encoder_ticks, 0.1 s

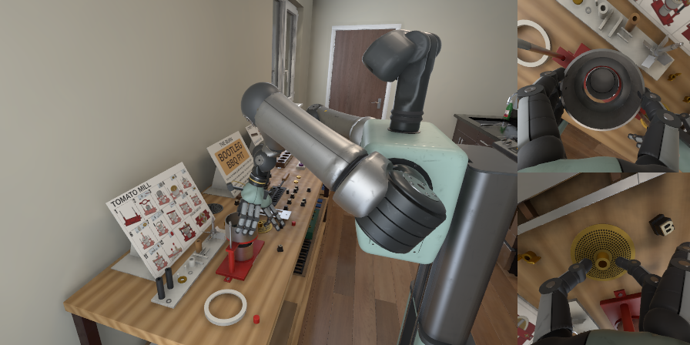R joints 100 50 -126 102 -62 1 -25, 503 -319 25, 0 0 -100, -97 25 0, 34, tips 0 -27 145, 23 101 131, 0 25 146, -23 102 129. L joints 119 -20 -120 88 -67 15 -43, 497 -98 157, 29 19 -94, 54 -84 -1, 108, tips 0 62 146, 23 -59 148, 0 -64 147, -23 -61 147. Torso joints 811. Base. Camera 154 705 676, 31 -88 -36, -94 -33 1
3189,2612,619,3205,1348,2057,1759,34,0,-27,145,23,101,131,0,25,146,-23,102,129,3403,1823,683,3055,1286,2222,1561,108,0,62,146,23,-59,148,0,-64,147,-23,-61,147,811,0,0,2048

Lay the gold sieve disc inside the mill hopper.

3190,2614,619,3205,1348,2056,1758,31,0,-24,145,23,102,129,0,23,146,-23,102,129,3401,1824,682,3056,1288,2219,1561,93,0,44,148,23,-49,149,0,-51,149,-23,-52,148,810,0,0,2048
